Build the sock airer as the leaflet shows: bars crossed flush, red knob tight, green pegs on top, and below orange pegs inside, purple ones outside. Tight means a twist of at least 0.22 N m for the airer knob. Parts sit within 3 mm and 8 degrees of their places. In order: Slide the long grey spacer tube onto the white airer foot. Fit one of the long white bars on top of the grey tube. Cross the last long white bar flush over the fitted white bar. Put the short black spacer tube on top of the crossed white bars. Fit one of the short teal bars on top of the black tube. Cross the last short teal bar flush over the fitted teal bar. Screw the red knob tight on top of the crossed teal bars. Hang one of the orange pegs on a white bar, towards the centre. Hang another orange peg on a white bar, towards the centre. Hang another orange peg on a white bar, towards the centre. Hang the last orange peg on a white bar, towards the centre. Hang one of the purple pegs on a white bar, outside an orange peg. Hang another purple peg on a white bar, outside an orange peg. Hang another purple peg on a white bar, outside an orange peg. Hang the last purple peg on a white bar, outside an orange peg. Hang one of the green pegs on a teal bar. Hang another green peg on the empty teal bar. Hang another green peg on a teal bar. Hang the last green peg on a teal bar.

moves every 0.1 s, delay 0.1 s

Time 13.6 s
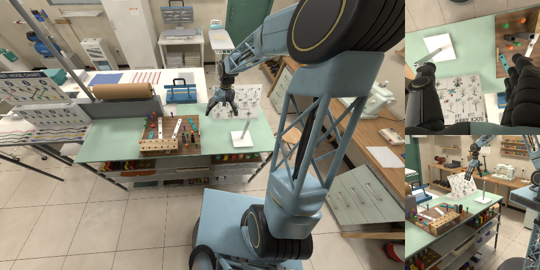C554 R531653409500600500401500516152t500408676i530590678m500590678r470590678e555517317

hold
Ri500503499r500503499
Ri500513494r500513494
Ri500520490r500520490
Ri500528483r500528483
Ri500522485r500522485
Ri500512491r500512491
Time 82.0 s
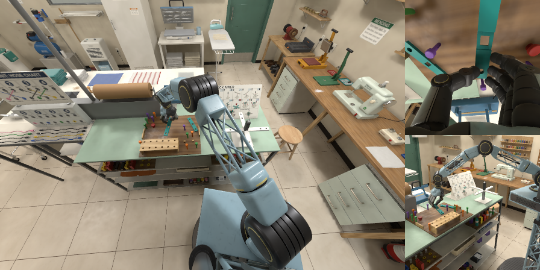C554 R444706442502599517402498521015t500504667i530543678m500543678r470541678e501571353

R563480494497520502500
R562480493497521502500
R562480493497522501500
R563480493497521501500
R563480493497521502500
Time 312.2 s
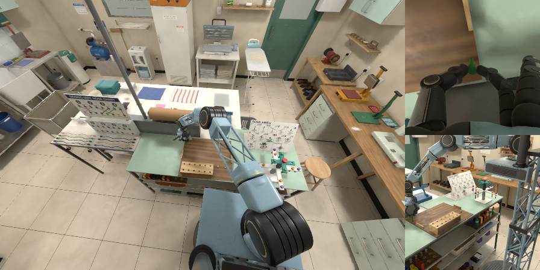C554 R459777437498600501406498534015t500480675i530608670m500518677r470604672e514629372

R515475495501503500500r500492504
R532473488500507500500e524456506
R548475482499510500500i500495503e531452506
R557474481499512500500i500493504r500498501
R559474479499512500500
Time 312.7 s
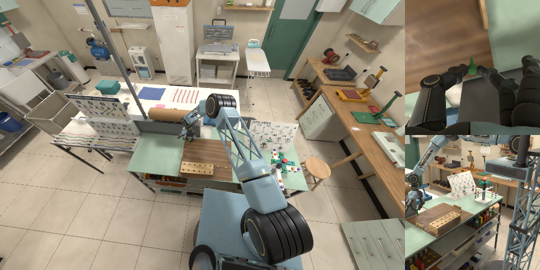C554 R476765431498600502411498546015t500480675i530604673m500518677r470596676e525606374

R558473478499512500500
R559474478499513500500i500497501
R560474479499513500500
R560474479499512500500i500497501
R560474479499512499500i500497501
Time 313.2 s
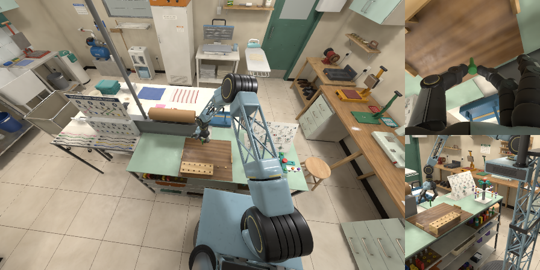C554 R507751420498600503424496565015t500480675i530598675m500518677r470595676e541581371

R560474479498513499500
R559474479498513500500
R560474479499512500500
R560474479499512500500
R559474479499513500500
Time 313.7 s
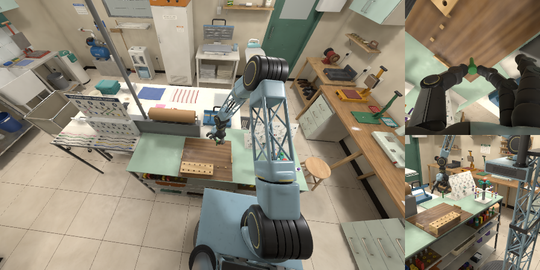C554 R538737409498600503440497580015t500480675i530596676m500518677r470595676e559563363

R559474479499513499500
R559475479499512499500
R559474479499512500500
R559474479499512500500
R560474480499513500500
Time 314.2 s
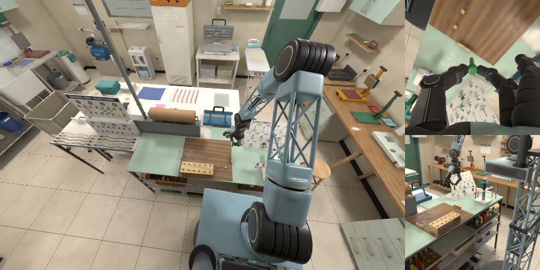C554 R569724398499600503460497592015t500480675i530596676m500518677r470595676e578548351

R559475479499513500500
R559474479499512500500
R559475479500512500500
R560476479500512500500
R560478478499512500500e534486466
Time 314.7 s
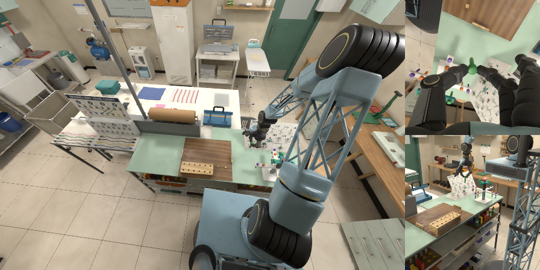C554 R600711387499600503482497598015t500480675i530596676m500518677r470595676e597538335

R561480479499512500500
R562484478500512500500
R562488477500512500500
R562494477499511500500
R563500476499510500500
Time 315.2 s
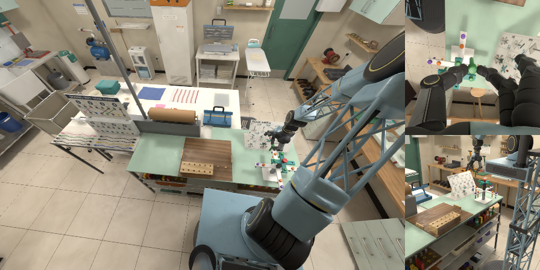C554 R632703376499600502503498600014t500480675i530596676m500518677r470595676e613534319

R562508476500508500500
R561516475500505499500
R556521476500503499500
R549525479
R539523483
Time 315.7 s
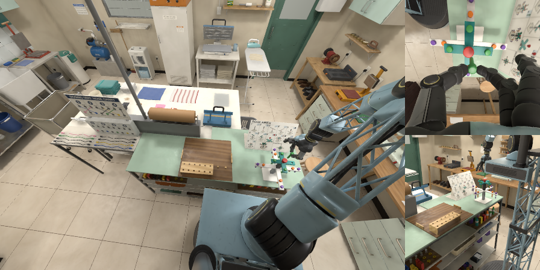C554 R662711363499600502512498599014t500480675i530596676m500518677r470595676e631543312

R529517487
R516509493
R505504497
hold
hold
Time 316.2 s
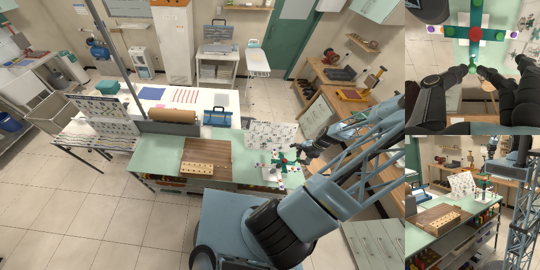C554 R671716360500600502512498599014t500480675i530596676m500518677r470595676e637548310

R500499500
hold
R500501501500501500500
R500507503
R501513505501500501500
R501516505
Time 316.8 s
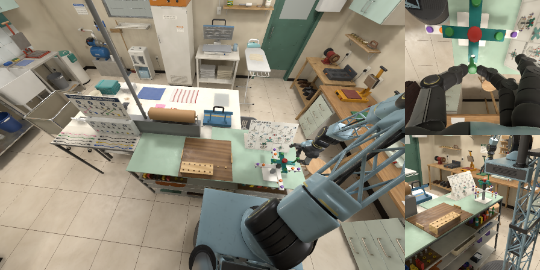C554 R671719361500600502512498599014t500480675i530596676m500518677r470595676e639550311

R501517502
R499522500
R499528499
R500528499
R501522499
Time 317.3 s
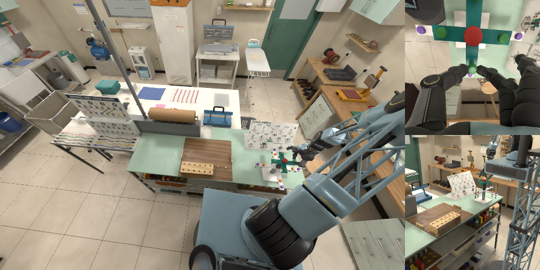C554 R671731361499600503512497599014t500480675i530596676m500518677r470595676e643559316

R500512500
hold
hold
hold
Rt500506498i500499500m500490497
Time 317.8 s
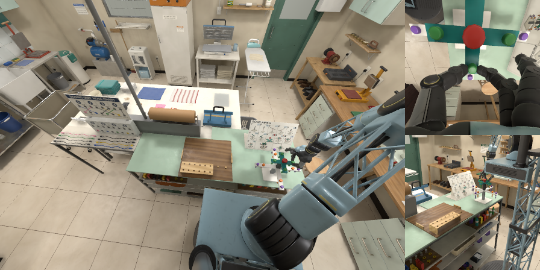C554 R671734361499600503512497599014t500480675i530596676m500518677r470595676e644561317

Rt500502499m500496499
Rt500499500i500501500m500501500
Ri500501500
Rt500499500
R500499500t500499500m500501500
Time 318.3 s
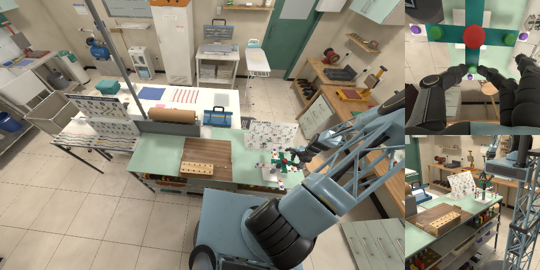C554 R671734361499600503512497599018t500478675i530596676m500519677r470595676e644561317

R499492500t500497500m500503500
R499482499t500492500i500509495m500508500r500510495
R498470498t500489500i500517491m500511500r500517491
R496463496t500487501i500520488m500513501r500519489
R492459492t500487501i500517488m500513501r500516489
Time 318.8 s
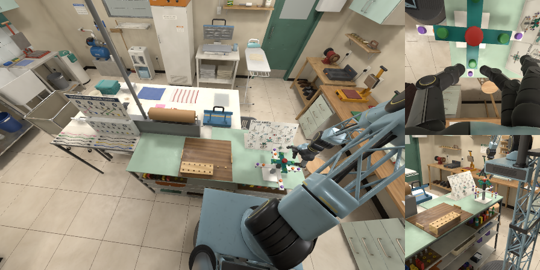C554 R670723360500600503512497599038t500468675i530611668m500530678r470610669e640552313

R489458488t500489500i500512491m500511500r500512491
R488460488t500493500i500509493m500507500r500510492e483468476
R488464489t500496500e484472478
R491473491i500502498r500503497e487479483
R494482494
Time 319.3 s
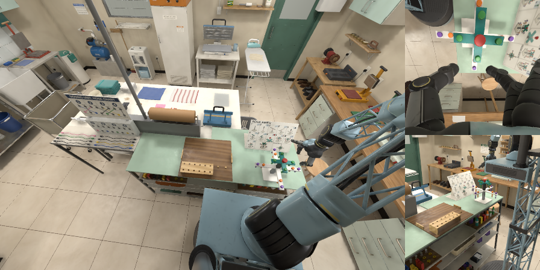C554 R665704355500600504512496599059t500458676i530624658m500540678r470624658e631536303

R497492497r500501499
Ri500503497r500504496
hold
R500500500r500504496
hold
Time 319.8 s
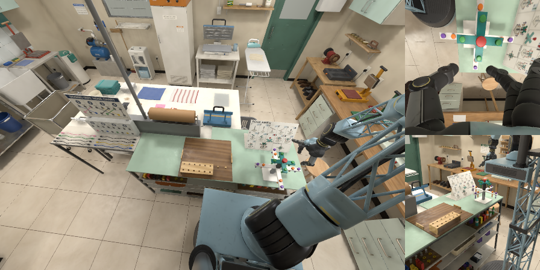C554 R664702354499600503512497599059t500458676i530622659m500540678r470622659e630535301

hold
hold
hold
hold
hold
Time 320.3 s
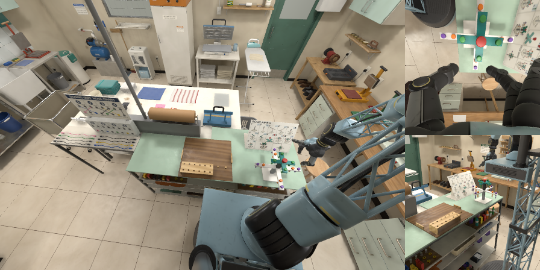C554 R664702354499600503512497599059t500458676i530622659m500540678r470622659e630535301

hold
hold
hold
hold
hold
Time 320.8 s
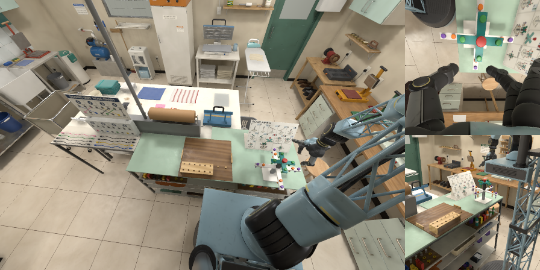C554 R664702354499600503512497599059t500458676i530622659m500540678r470622659e630535301

done
